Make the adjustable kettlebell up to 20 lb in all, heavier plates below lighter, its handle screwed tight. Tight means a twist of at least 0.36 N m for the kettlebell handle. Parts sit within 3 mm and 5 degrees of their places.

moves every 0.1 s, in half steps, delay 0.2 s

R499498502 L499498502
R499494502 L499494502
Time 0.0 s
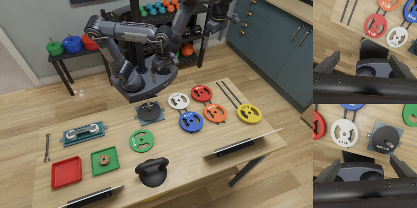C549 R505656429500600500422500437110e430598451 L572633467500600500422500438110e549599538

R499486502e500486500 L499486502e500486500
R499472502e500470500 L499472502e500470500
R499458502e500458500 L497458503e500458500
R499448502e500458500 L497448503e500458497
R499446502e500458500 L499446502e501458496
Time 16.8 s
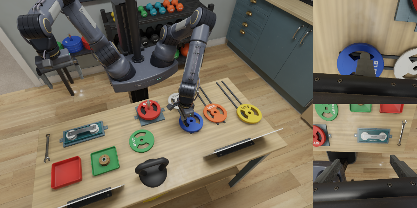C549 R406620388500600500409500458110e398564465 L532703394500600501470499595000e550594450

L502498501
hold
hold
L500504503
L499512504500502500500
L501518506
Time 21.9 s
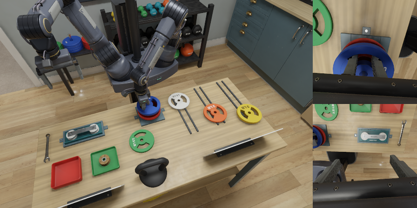C549 R406621387500600500409500458110e398564465 L475698413498600499470500595029e518585451

L502500504501500496490
L502498504501500498490
hold
hold
hold
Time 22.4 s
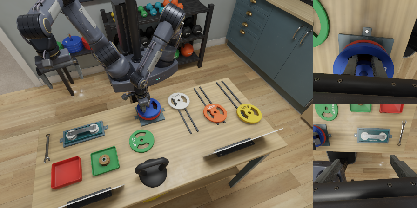C549 R406621388500600500409500458110e398564465 L475702413500600500470500595019e516587449

hold
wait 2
L500472503
L499444502500500500480
L500416503
L507406504
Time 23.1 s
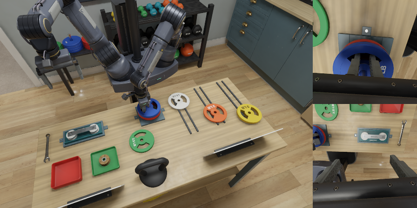C549 R406621387500600500409500458110e398564465 L475701413500600500470500595019e517586449

L536414501
L567428498500502500500
L593452497
L603470498
L608484496
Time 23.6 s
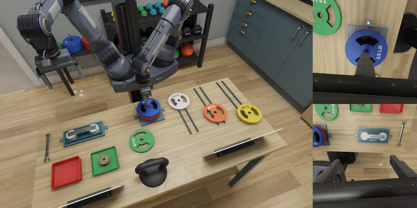C549 R406621388500600500409500458110e398564465 L482679412500600500470500595000e526577460

L610490496500502500500
L612494497
L612498497
L615502497
L610506496
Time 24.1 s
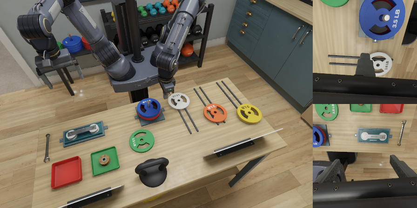C549 R406621388500600500409500458110e398564465 L507675411500600500471500596000e542574469

L613508496
L613510496500502500500
L612510497
L609512497
L610516496498502499500
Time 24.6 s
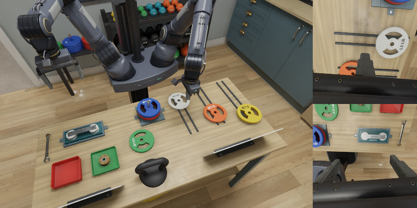C549 R406620388500600500409500458110e398564465 L539677409499600500472500596000e554576474

L610518496
L608520496
L610522496
L609524497
L606526498
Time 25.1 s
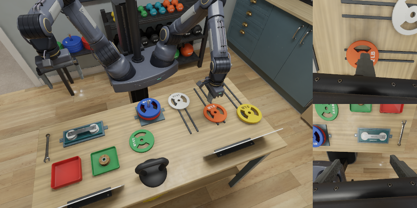C549 R406620388500600500409500458110e398564465 L568681408499600500473500596000e564582475

L608530496500502497500
L606534495
L605538496500502500500
L599542497
L593552497
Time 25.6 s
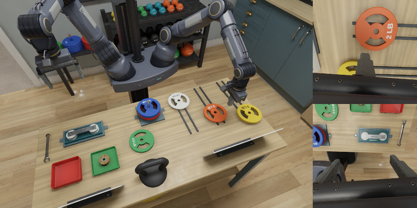C549 R406620388500600500409500458110e398564465 L596689406500600500474500597000e575593472

L583560497
L555556499
L531548500498502499500
L510526501
hold
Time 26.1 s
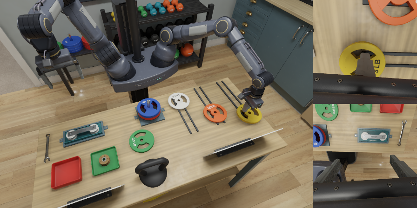C549 R406620388500600500409500458110e398564466 L618701405499600501475499597000e584611467

hold
hold
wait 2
L498498499
L497498497
hold
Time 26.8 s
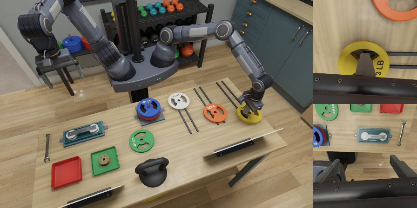C549 R406620388500600500409500458110e398564465 L620706405500600500476500597000e584614466

hold
hold
L497504503
L496512505
L498520506
L500522503
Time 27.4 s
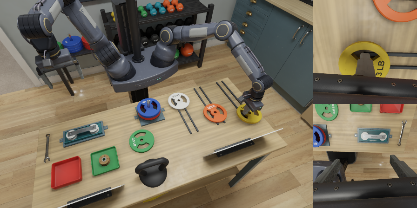C549 R406620388500600500409500458110e398564465 L620707405500600500476500597000e584614466

L499522502
L499520502500500500540
L503512503
L507504504
hold
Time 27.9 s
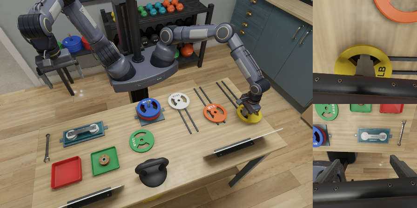C549 R406620388500600500409500458110e398564465 L620713405499600500475500597000e585617465

hold
hold
L499498502
L499496502500500500500
L499490502
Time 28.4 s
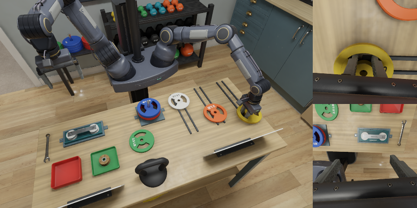C549 R406620388500600500409500458110e398564466 L621713405500600500475500597029e585618465

L493478502
L486464501
L465446502
L438438503
L414440503
L405440504
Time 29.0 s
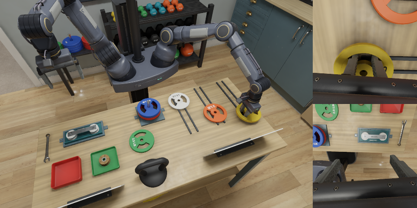C549 R407620388500600500409500458110e398564466 L617709406499600500475500597029e584613467

L401442506500498497500
L401444506
L396446506
L397450505
L398454506503498497500
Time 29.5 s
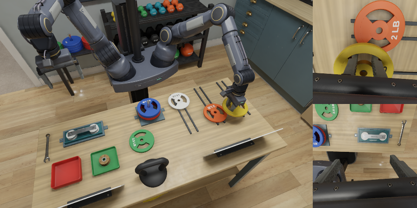C549 R406620388500600500409500458110e398564466 L596697407499600499474500597029e575595471

L397456508
L393458507
L396462506
L391464505
L393466507500498497500
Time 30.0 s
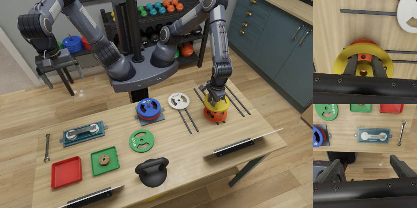C549 R406620388500600500409500458110e398564466 L566686408499600500473500596029e564583473

L390470507
L391472508
L390474507501500498500
L390476507
L391480508
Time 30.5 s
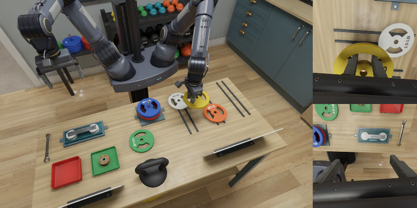C549 R406620388500600500409500458110e398564466 L540681409499600500472500596029e553576472

L391484508
L390486507501498498500
L390490507
L393494507
L393500510500500497500
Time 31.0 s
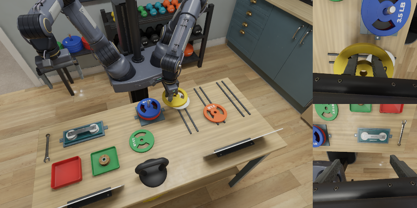C549 R406620388500600500409500458110e398564465 L511678411499600500472500596029e541574467

L401506509
L413508508
L434510504
L452508504
L481500505500498497500
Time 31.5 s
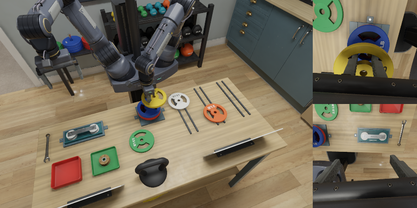C549 R406621387500600500409500458110e398564465 L483680412499600500470500595029e526577460

hold
hold
hold
hold
L503496503
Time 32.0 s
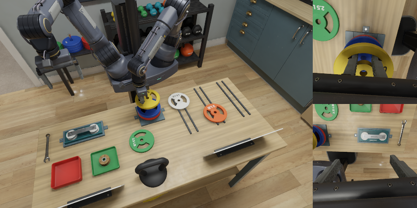C549 R406620388500600500409500458110e398564465 L475683413499600500469500595029e521578458

L503502503
L503508503
L503512503
L503522503
L500532503
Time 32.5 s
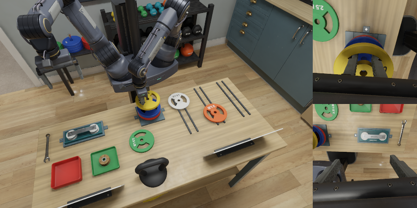C549 R406621387500600500409500458110e398564465 L475685413499600500470500595029e521579457

L500538503
L500538503
L500530503
L500518503501500498490
L500502503501502498490
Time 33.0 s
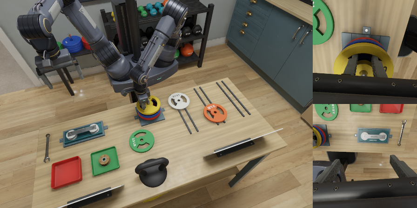C549 R406621387500600500409500458110e398564465 L475695413499600500470500595030e518583452

L500498503500502500490
hold
L502496501500500500500
L503498503
hold
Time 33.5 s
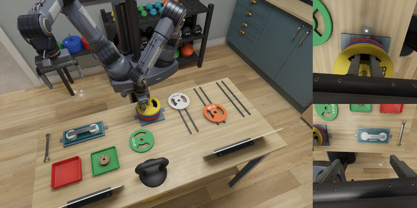C549 R406621388500600500409500458110e398564465 L475697413500600500470500595019e517584451

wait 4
L502500504
L503500505
hold
hold
hold
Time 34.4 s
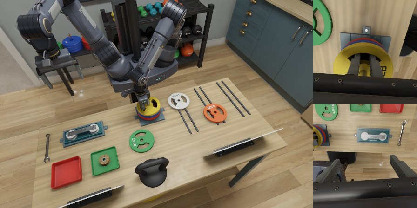C549 R406621388500600500409500458110e398564465 L475698413500600500470500595019e517584451

L500472503500498500500
L502446501500494500540
L517424501500482500540
L538420501500470500540
L566430503500462500540
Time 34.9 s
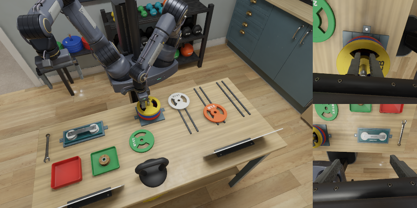C549 R406621388500600500409500458110e398564465 L476690413500600500467500594019e518582454

L582452501500462500540
L595470501500460500527
L601482501500460500500
L602492502500462500500
L604500501500462500500
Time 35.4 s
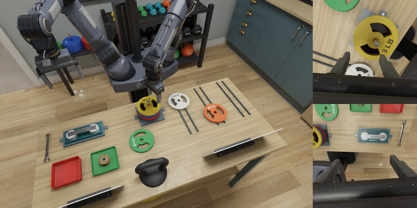C549 R406621388500600500409500458110e398564465 L495677413500600500437500578065e529573465

L599508500501462498500
L601512501501462498500
L598516501500462500500
L598520501500462500500
L598524501500462500500
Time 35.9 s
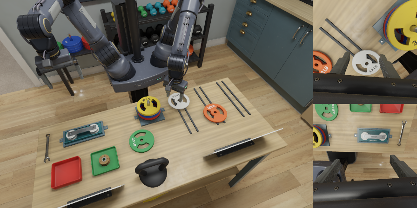C549 R406621387500600500409500458110e398564465 L521678412500600500414500552065e539572471

L598526501498462499500
L595530501498462499500
L595534501500460500500
L591536500500462500500
L594540500500462500500
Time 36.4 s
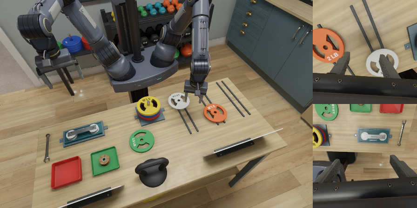C549 R406620388500600500409500458110e398564465 L547686412500600500402500519065e547574471

L589544499498462499500
L588550501498462499500
L580554501500462500500
L573556503500464500500
L558552502498470499500
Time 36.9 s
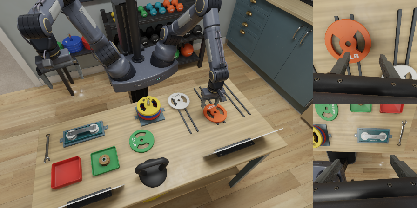C549 R406620388500600500409500458110e398564465 L570698411500600500401500484065e556582466

L536538501498480499500
L517520501
L507506501501496498500
hold
hold
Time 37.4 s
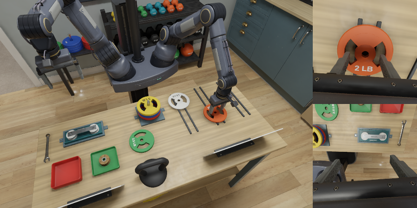C549 R406620388500600500409500458110e398564465 L581708411500600500406500465065e562591460

hold
hold
L499498502
L497498500
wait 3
L499506504
